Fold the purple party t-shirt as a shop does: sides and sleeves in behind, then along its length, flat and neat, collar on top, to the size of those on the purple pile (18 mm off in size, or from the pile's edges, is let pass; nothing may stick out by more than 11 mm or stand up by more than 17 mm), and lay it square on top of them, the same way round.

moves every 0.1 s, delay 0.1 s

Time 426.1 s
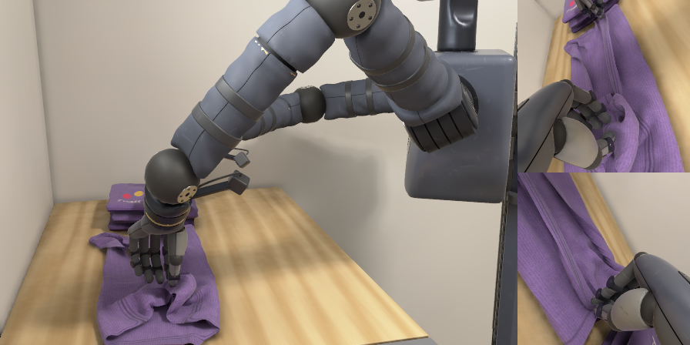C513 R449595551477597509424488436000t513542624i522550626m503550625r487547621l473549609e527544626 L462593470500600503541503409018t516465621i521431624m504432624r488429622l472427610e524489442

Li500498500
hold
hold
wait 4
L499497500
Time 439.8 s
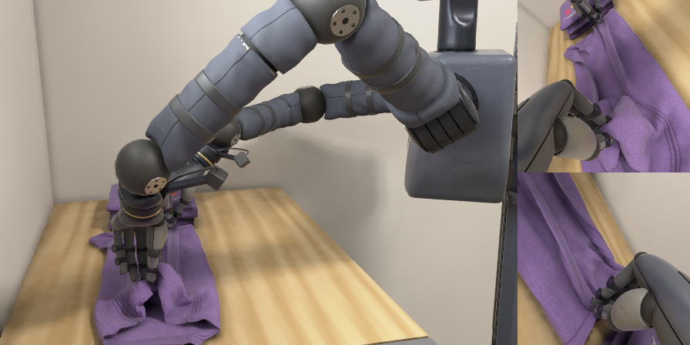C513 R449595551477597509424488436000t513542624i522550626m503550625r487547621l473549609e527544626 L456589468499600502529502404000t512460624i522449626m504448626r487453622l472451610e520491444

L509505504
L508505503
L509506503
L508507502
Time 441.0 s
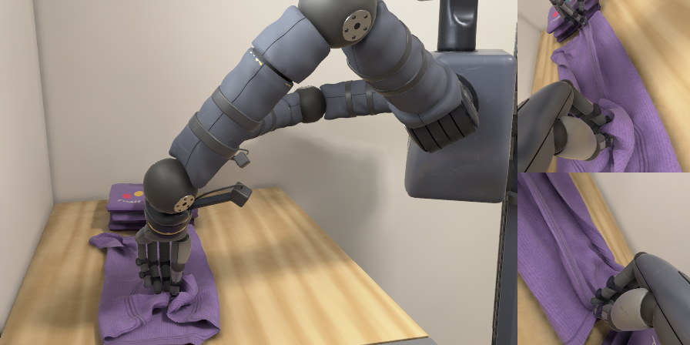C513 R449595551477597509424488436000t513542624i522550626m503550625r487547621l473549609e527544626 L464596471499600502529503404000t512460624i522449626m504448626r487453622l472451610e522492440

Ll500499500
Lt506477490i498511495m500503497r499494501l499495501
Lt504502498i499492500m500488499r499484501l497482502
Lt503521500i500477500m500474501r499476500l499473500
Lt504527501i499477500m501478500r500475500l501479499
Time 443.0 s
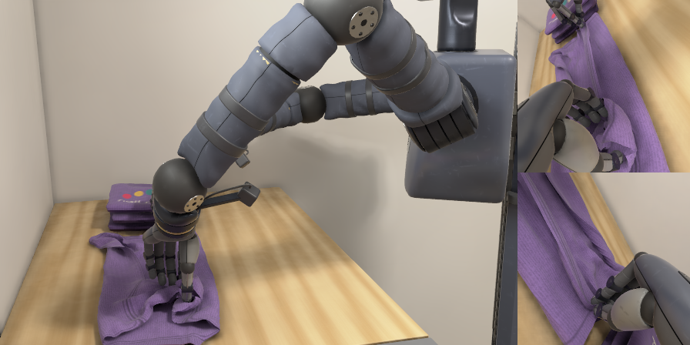C513 R449595551477597509424488436000t513542624i522550626m503550625r487547621l473549609e527544626 L467596472499600502530503405047t515484624i521422625m504423625r487422622l472420610e524491440

L509500502
L508500502
L508500502
L508500501
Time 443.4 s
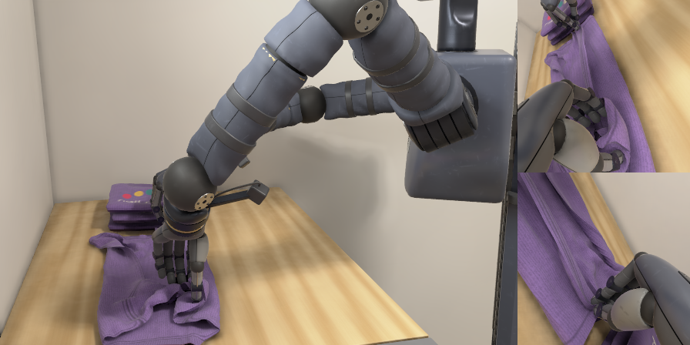C513 R449595551477597509424488436000t513542624i522550626m503550625r487547621l473549609e527544626 L470596472500600502530502405047t515484624i521422625m504423625r487422622l472420610e526489440

L508500501
L508499502
L507500502
L506500501
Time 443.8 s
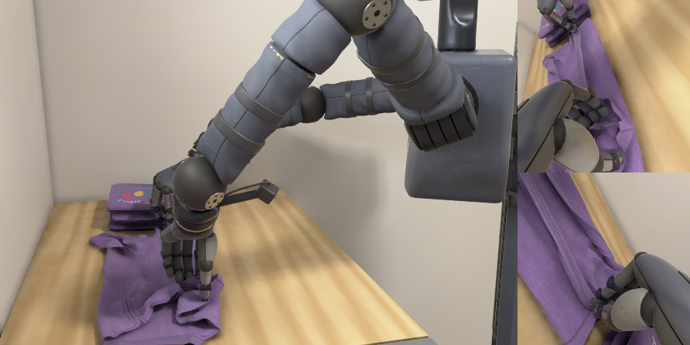C513 R449595551477597509424488436000t513542624i522550626m503550625r487547621l473549609e527544626 L474596473500600502530502405047t515484624i521422625m504423625r487422622l472420610e528488439

L504500500
L503500501
hold
hold
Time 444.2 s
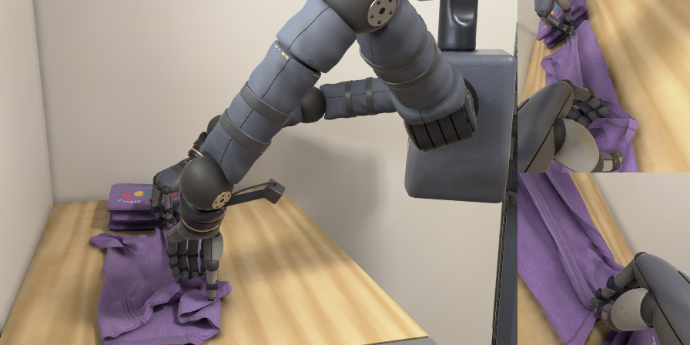C513 R449595551477597509424488436000t513542624i522550626m503550625r487547621l473549609e527544626 L476596473500600502530502405047t515484624i521422625m504423625r487422622l472420610e529488438

hold
L503500500
L507499501
L511499502
L513499503
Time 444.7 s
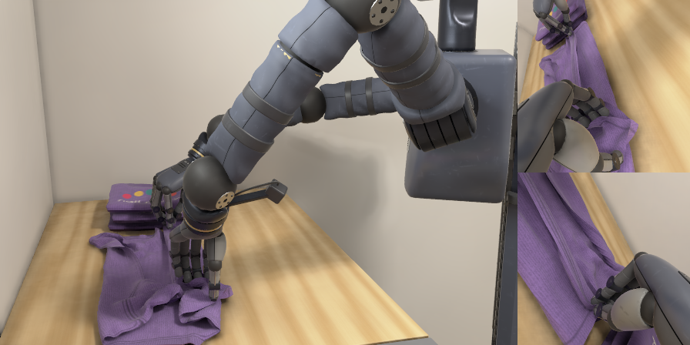C513 R449595551477597509424488436000t513542624i522550626m503550625r487547621l473549609e527544626 L477596474500600502530502405047t515484624i521422625m504423625r487422622l472420610e529487438

L512499502
L510497502
L506495501
L502491500
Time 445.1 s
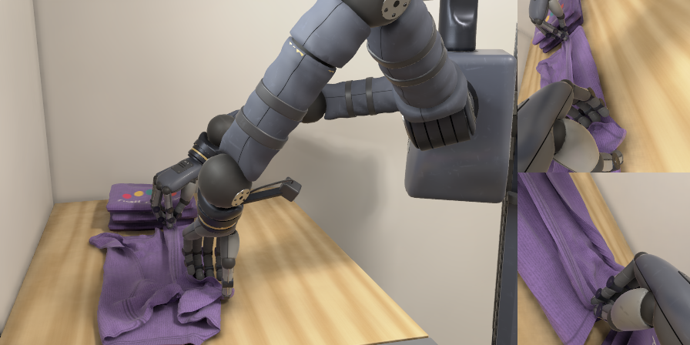C513 R449595551477597509424488436000t513542624i522550626m503550625r487547621l473549609e527544626 L482596475500600502530502405047t515484624i521422625m504423625r487422622l472420610e533486437

L500486499
L500483499
L500483498
L500484498
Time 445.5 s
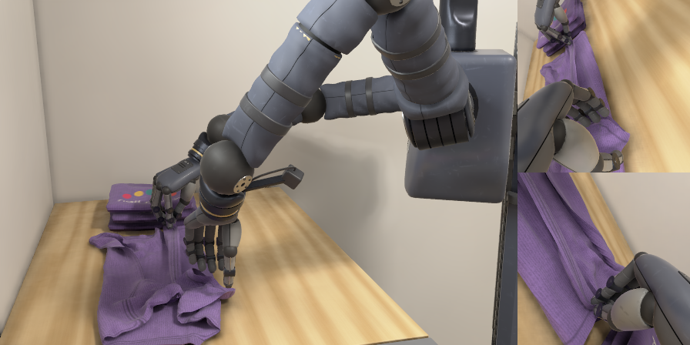C513 R449595551477597509424488436000t513542624i522550626m503550625r487547621l473549609e527544626 L482590474500600501530502405047t515484624i521422625m504423625r487422622l472420610e535482439

L498488498
L497491498
L494493497
L491494497
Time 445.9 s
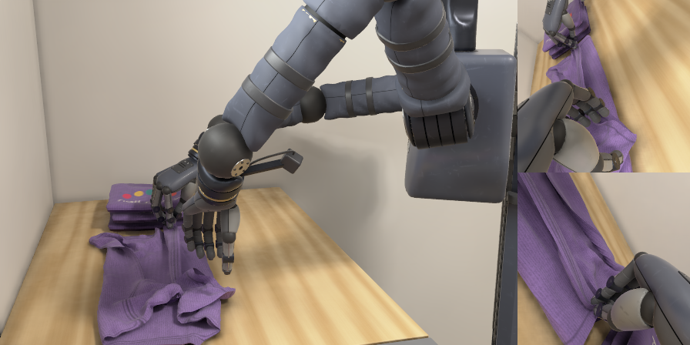C513 R449595551477597509424488436000t513542624i522550626m503550625r487547621l473549609e527544626 L482585473500600502530502405047t515484624i521422625m504423625r487422622l472420610e537478441

L488495497
L486495496
L484496496e490501506
L483497496
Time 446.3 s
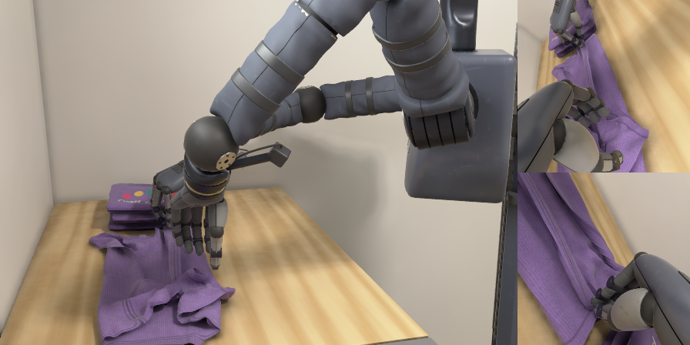C513 R449595551477597509424488436000t513542624i522550626m503550625r487547621l473549609e527544626 L477582472500600502530502405047t515484624i521422625m504423625r487422622l472420610e535478442

L483498497
L485499497
L489499497
L493499498
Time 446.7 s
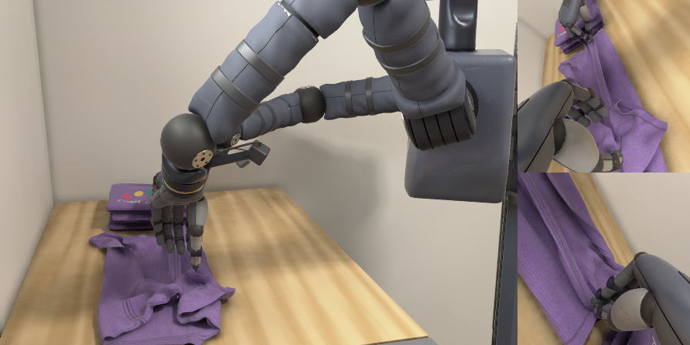C513 R449595551477597509424488436000t513542624i522550626m503550625r487547621l473549609e527544626 L470581470500600502530501405047t515484624i521422625m504423625r487422622l472420610e531480444

hold
L499500500
hold
hold
L504500501500500501500t500497500i500502500m500502500r500503500l500502500
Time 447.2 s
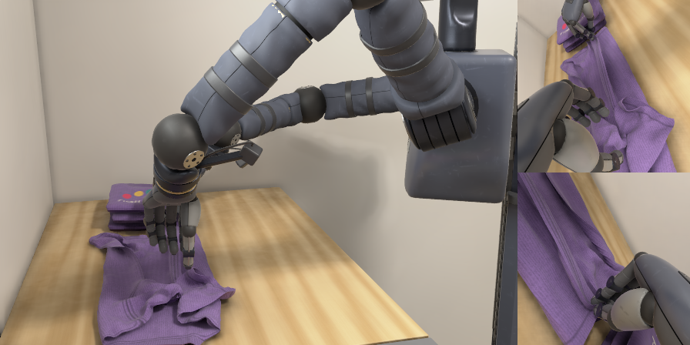C513 R449595551477597509424488436000t513542624i522550626m503550625r487547621l473549609e527544626 L468581470500600502530502405047t515484624i521422625m504423625r487422622l472420610e530481444

L508500502500501502500t500495500m500501500
L513501503499502503500t500498500i500502500m500502500
L516502504499502503500t500494500i500503500m500502500
L518504505499503504500t500501500i500501500m500501500
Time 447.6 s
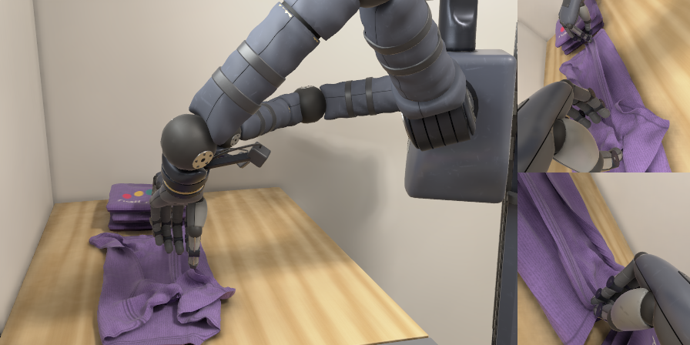C513 R449595551477597509424488436000t513542624i522550626m503550625r487547621l473549609e527544626 L471582470497600501529502404042t515481624i521424625m504424625r487424622l472422610e532480443

L519505505498504505500t500501500
L518507505498504505500
L516508504499503505500
L513509503499504505500
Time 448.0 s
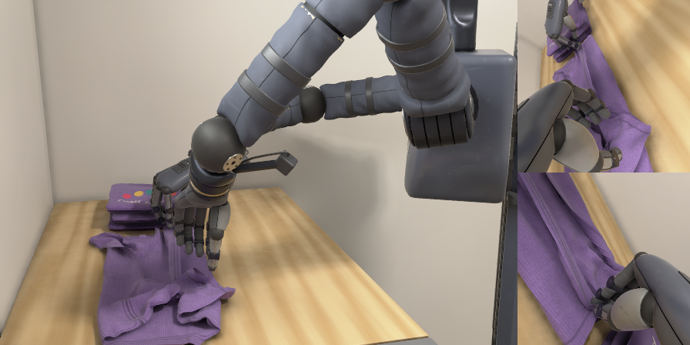C513 R449595551477597509424488436000t513542624i522550626m503550625r487547621l473549609e527544626 L478584472490600499524501403041t515481624i521426625m504425625r487424622l472422610e538479440

L511510502499504505500
L508511502499503505500
L506512502498502504500
L505514501498502503500
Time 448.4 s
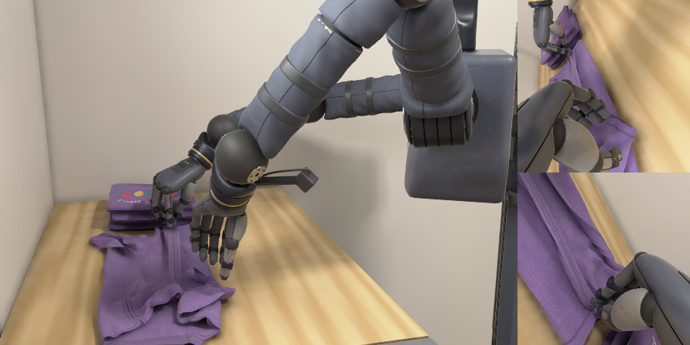C513 R449595551477597509424488436000t513542624i522550626m503550625r487547621l473549609e527544626 L483588473483598498518502402041t515481624i521425625m504425625r487424622l472422610e542481436

L504516501499502503500
L503516501500501503500
L502514500499501502500
L501510500499501502500
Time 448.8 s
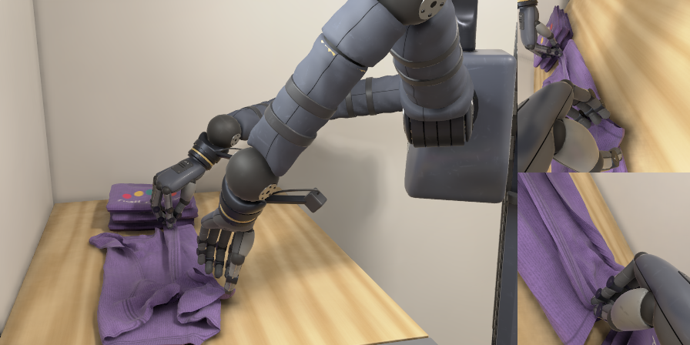C513 R449595551477597509424488436000t513542624i522550626m503550625r487547621l473549609e527544626 L484595474478597497516501401041t515481624i521425625m504425625r487424622l472422610e542486432

L500507501
hold
L500501500
hold
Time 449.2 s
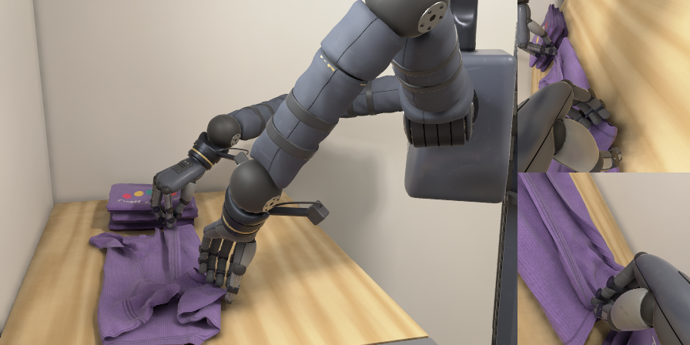C513 R449595551477597509424488436000t513542624i522550626m503550625r487547621l473549609e527544626 L484598474476597496515500401041t515481624i521425625m504425625r487424622l472422610e541489430

hold
Lt500495500i500504500m500505500r500505500l500503500
hold
Lt500495500i500504500m500505500r500505500l500504500
Lt500496500i500504500m500505500r500505500l500504500
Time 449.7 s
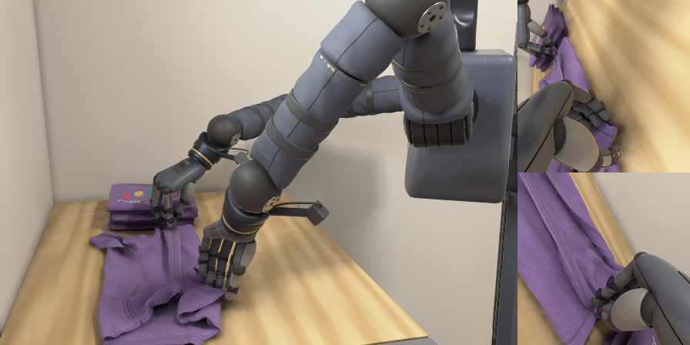C513 R449595551477597509424488436000t513542624i522550626m503550625r487547621l473549609e527544626 L484598474476597496515500401033t515477624i521429625m504430625r487429622l472425610e541489430

Lt500496500i500504500m500505500r500505500l500504500
Lt500496500i500504500m500505500r500505500l500504500
Lt500496500i500504500m500505500r500505500l500505500
Lt500495500i500504500m500505500r500505500l500505500
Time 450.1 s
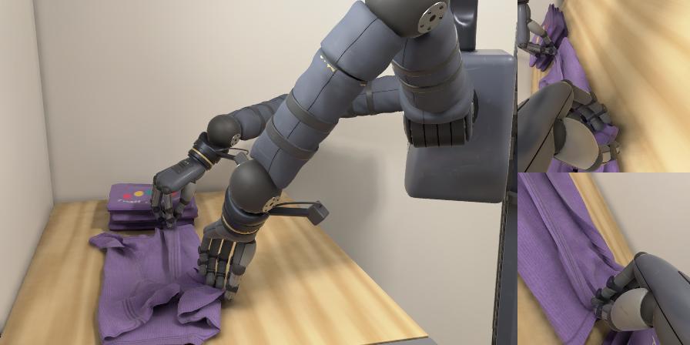C513 R449595551477597509424488436000t513542624i522550626m503550625r487547621l473549609e527544626 L484598474476597496515500401024t515473625i521433625m504435625r487434622l472429610e541489430

Li500505500m500505500r500505500l500506500
Lt499496500i500505500m500505500r500505500l500506500
Lt499495500i500505500m500505500r500505500l500506500
Lt500495500i500505500m500505500r500506500l500506500
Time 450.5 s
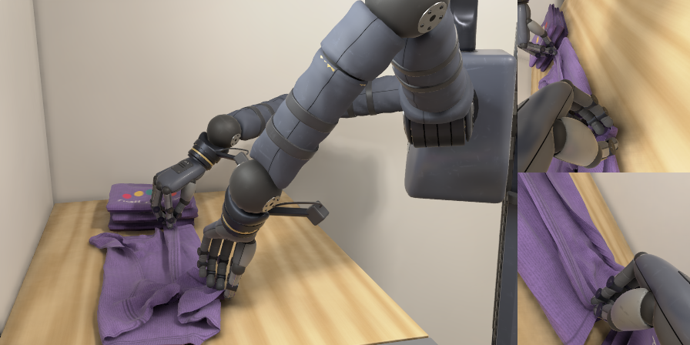C513 R449595551477597509424488436000t513542624i522550626m503550625r487547621l473549609e527544626 L484598474476597496515500401011t515467625i521440625m504442625r487442622l472438610e541489430

Lt500495500i500505500m500505500r500506500l501506500
Lt500495500i500505500m500505500r500506500l501506500
Lt500495500i500505500m500505500r500506500l500506499
Lt500494500i500506500m500506500r500505500l500506499
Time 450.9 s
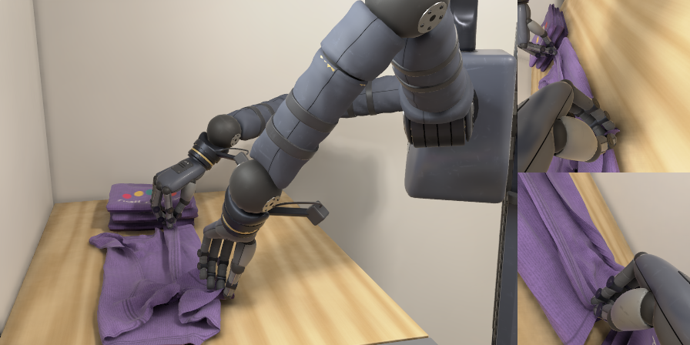C513 R449595551477597509424488436000t513542624i522550626m503550625r487547621l473549609e527544626 L484598474476597496515500401000t515462625i521445626m504448626r487449622l473445610e541489430

Lt500492499i500507499l500505500
Lt500493499i500505499m500503499
Lt502482493i499510496m501507496
Lt503469487i498516493m501510494
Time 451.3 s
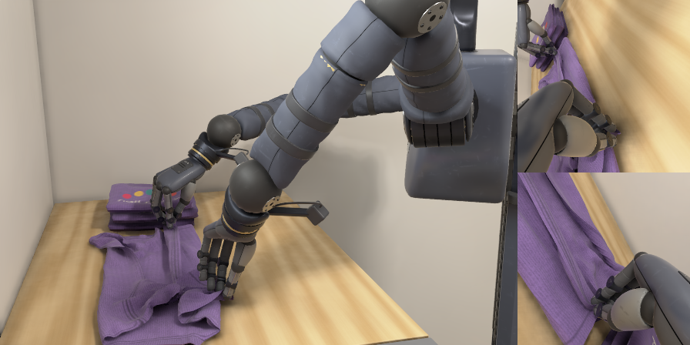C513 R449595551477597509424488436000t513542624i522550626m503550625r487547621l473549609e527544626 L484598474476597496515500401000t514462626i521448626m504450627r487453622l472451609e541489430

Lt505461481i498521490m501513493
hold
hold
hold
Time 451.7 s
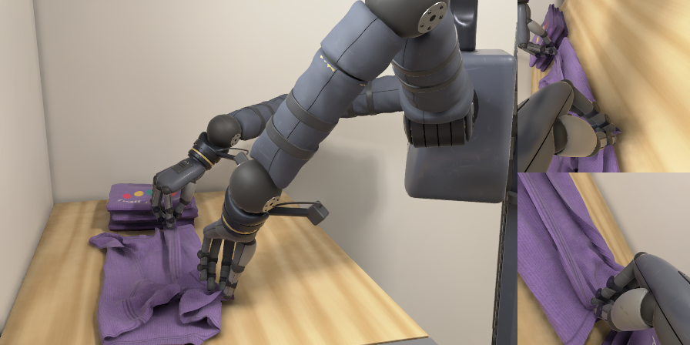C513 R449595551477597509424488436000t513542624i522550626m503550625r487547621l473549609e527544626 L484598474476597496515500401000t515460626i521448626m508449627r487453622l472451609e541489430

Li498520491
hold
L500499500
L500497500
L499495500
L499493500500500499500
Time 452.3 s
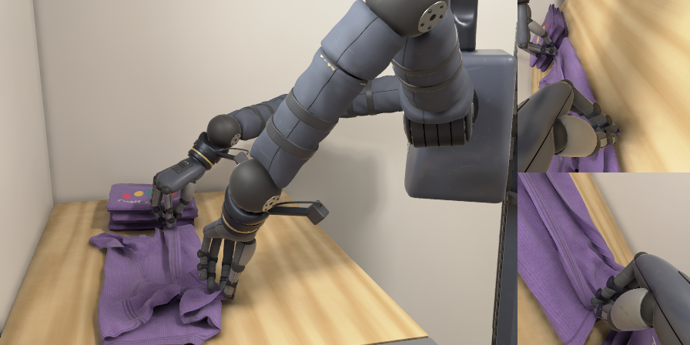C513 R449595551477597509424488436000t513542624i522550626m503550625r487547621l473549609e527544626 L484598474476597496515500401000t515460626i522449626m509449627r487453622l472451609e541489430

L498490500501499498500
L497489499
L496489499500499499500
L496489499500499498500
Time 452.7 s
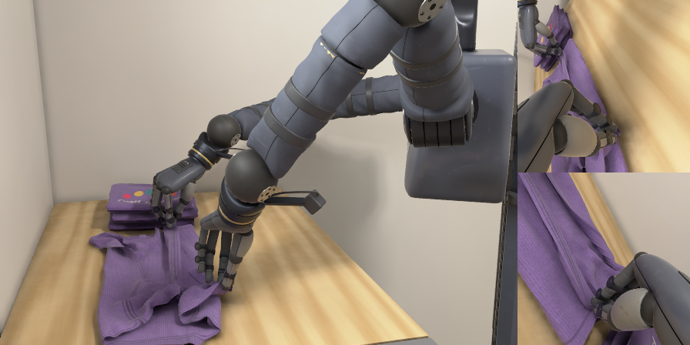C513 R449595551477597509424488436000t513542624i522550626m503550625r487547621l473549609e527544626 L483594474478598497516501401000t515460626i522450626m509449627r487453622l472451609e542486432

L496489499501499497500
L494490499501499497500
L493490499501499497500
L493490499501499497500
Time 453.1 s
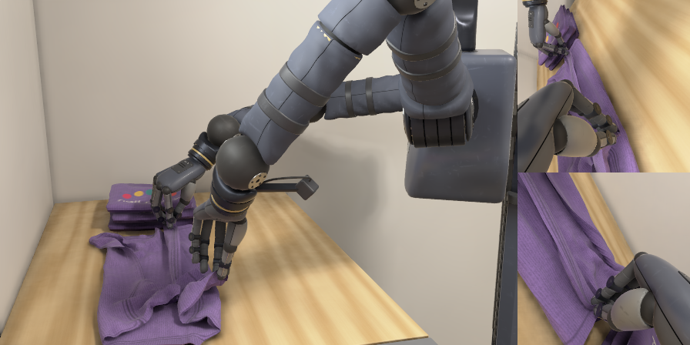C513 R449595551477597509424488436000t513542624i522550626m503550625r487547621l473549609e527544626 L481589473481598498518501402000t515460626i522450626m509449627r487453622l472451609e541482435

L492491498501499497500
L493493499501499497500
L494495499
L496496499500500499500
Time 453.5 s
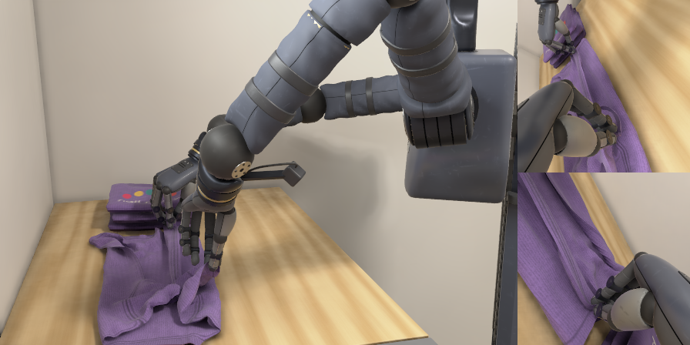C513 R449595551477597509424488436000t513542624i522550626m503550625r487547621l473549609e527544626 L478586473486599499519502402000t515460626i522450626m509449627r487453622l472451609e539480438

L497497499
hold
hold
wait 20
L498498500500499499500
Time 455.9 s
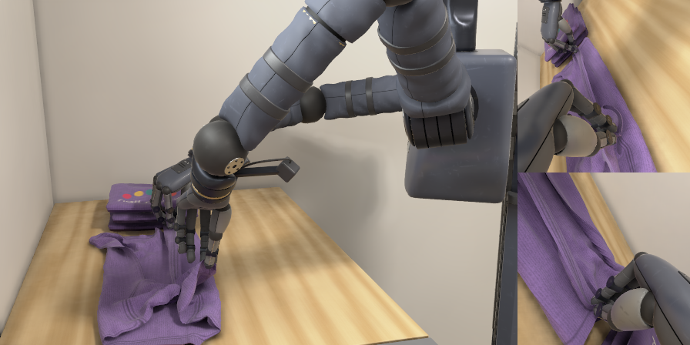C513 R449595551477597509424488436000t513542624i522550626m503550625r487547621l473549609e527544626 L477585472487599499519501402000t515460626i522450626m509449627r487453622l472451609e538480439

L496497500500499498500
L494495499501499498500
L491494498501499497500
L489493498501499496500
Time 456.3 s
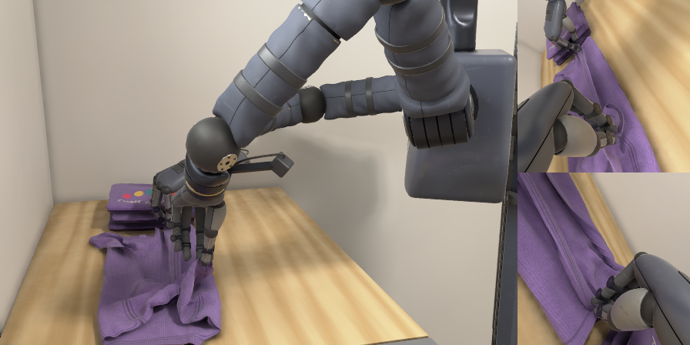C513 R449595551477597509424488436000t513542624i522550626m503550625r487547621l473549609e527544626 L475583472490599500521502402000t515460626i522450626m509449627r487453622l472451609e537480440

L487493497501499496500
L487494497501499497500t504463482
L487495497501499497500
L487497497501499496500
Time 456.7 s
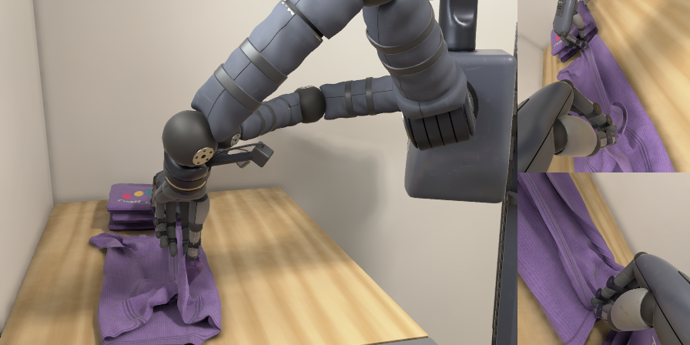C513 R449595551477597509424488436000t513542624i522550626m503550625r487547621l473549609e527544626 L471581471495600501522502402000t515460626i522450626m509449627r487453622l472451609e533480443

L487498497501499496500
L487499497500499496500
L487500497500498497500
L487502497501499497500
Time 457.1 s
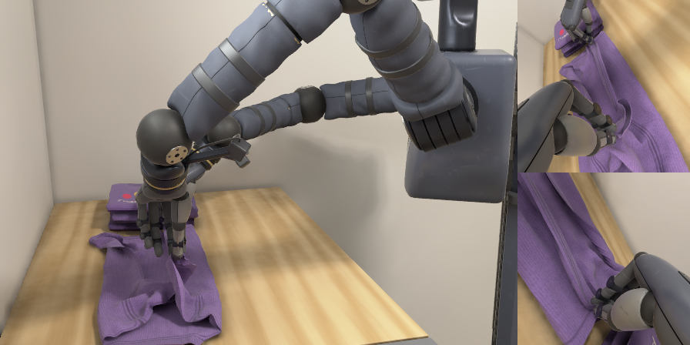C513 R449595551477597509424488436000t513542624i522550626m503550625r487547621l473549609e527544626 L465580469501600502523502403000t515460626i522450626m509449628r487453622l472451609e527482445

L487504497501499497500
L486505497501499497500
L486505497501499497500
L487505497500499497500
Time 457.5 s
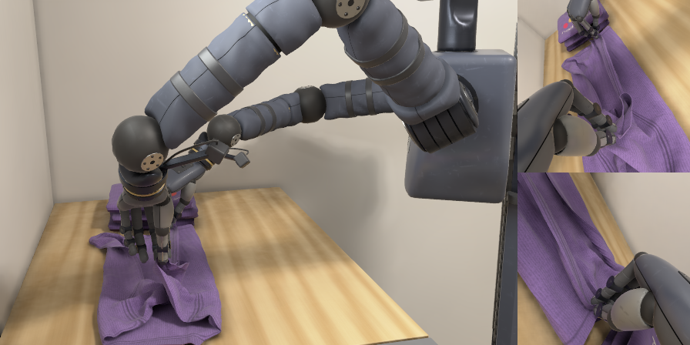C513 R449595551477597509424488436000t513542624i522550626m503550625r487547621l473549609e527544626 L459581468506600503525502403000t515460626i522450626m509449628r487453622l472451609e521486446

L488505497500499497500
L488506497500498498500
L489507497501498498500
L490508497501499497500
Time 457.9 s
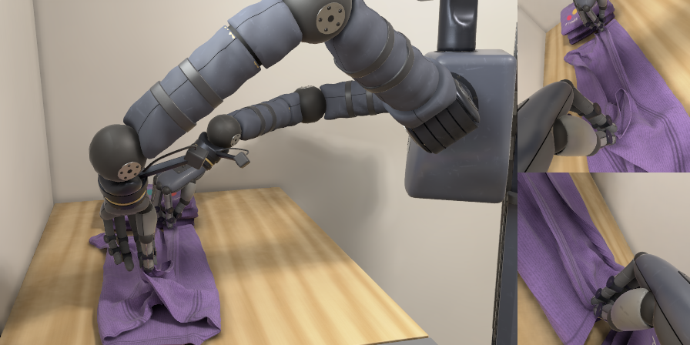C513 R449595551477597509424488436000t513542624i522550626m503550625r487547621l473549609e527544626 L454584466510599504527501404000t515460626i522450626m509449628r487453622l472451609e516491448

L490508498500499497500
L490509498500499498500
L491510498500499498500
L493510497500499498500
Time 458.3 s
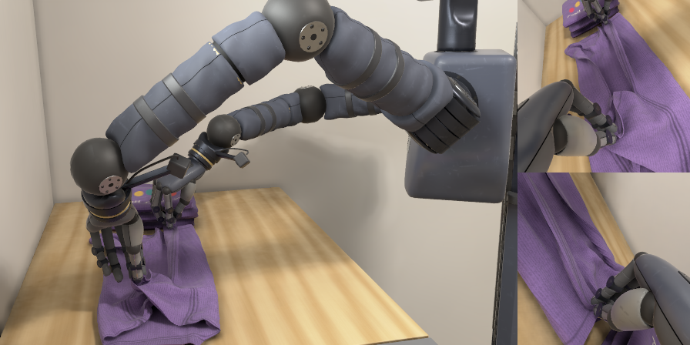C513 R449595551477597509424488436000t513542624i522550626m503550625r487547621l473549609e527544626 L449588465514599505529501404000t515460626i522450626m509449628r487453622l472451609e511496450

L494509498500499498500
L496507499
L497505500
L499502500500499500500
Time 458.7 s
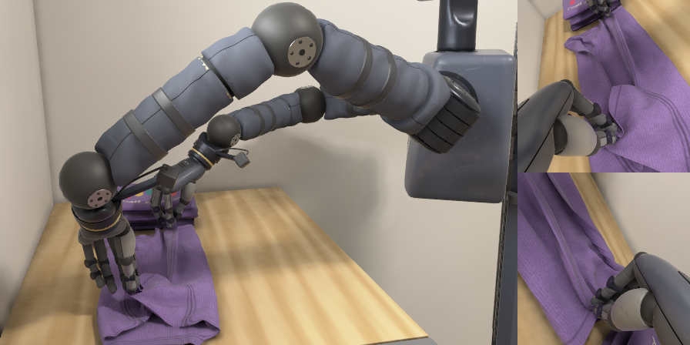C513 R449595551477597509424488436000t513542624i522550626m503550625r487547621l473549609e527544626 L447591464517598505530500404000t515460626i522450626m509449628r487453622l472451609e507501451

hold
hold
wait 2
L499502500500501501500
L498503501500501502500
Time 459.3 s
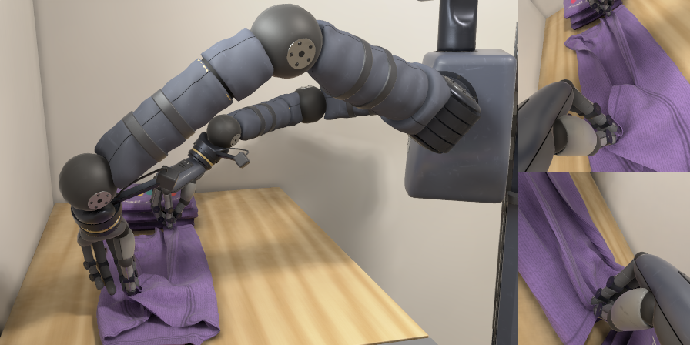C513 R449595551477597509424488436000t513542624i522550626m503550625r487547621l473549609e527544626 L447592464517598505530500405000t515460626i522450626m509449628r487453622l472451609e507502451

L498504501500500502500
L498504501500500502500
L499503501
hold
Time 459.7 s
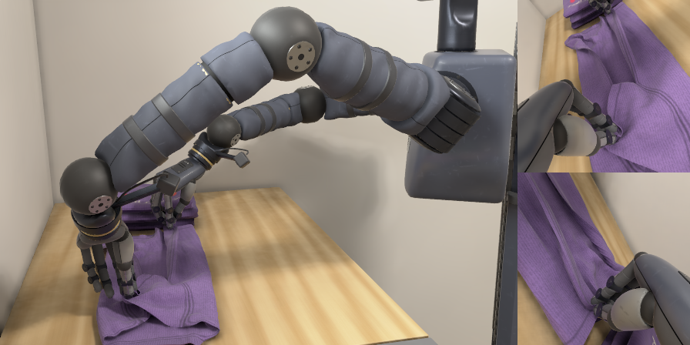C513 R449595551477597509424488436000t513542624i522550626m503550625r487547621l473549609e527544626 L446593465514599505530501405000t515460626i522450626m509449628r487453622l472451609e507503451

hold
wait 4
Lt503472487i497512494m496509494r500496500l499496500
Lt501494495i499497499m496497497r500490500l498489501
Lt501513499i500484500m497484499r500481500l500479500
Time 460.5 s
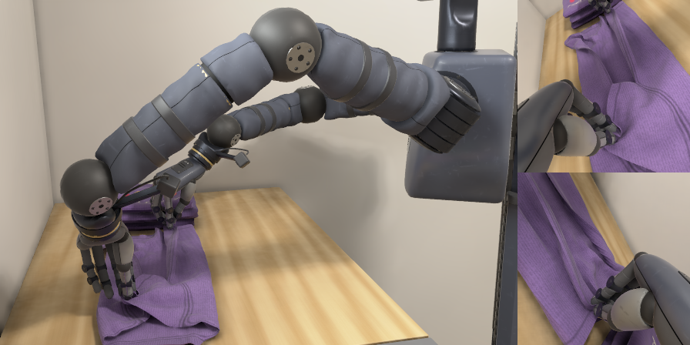C513 R449595551477597509424488436000t513542624i522550626m503550625r487547621l473549609e527544626 L446594465514599505530501404000t513459625i520448626m506448627r487451622l472449609e507503451

Lt502518500i501484500m499486499r500479501
Lt501518501i500485500m499487499r500488500l501491499
Lt500508500i500493500m500493499r500495499l501495499
Li500498500
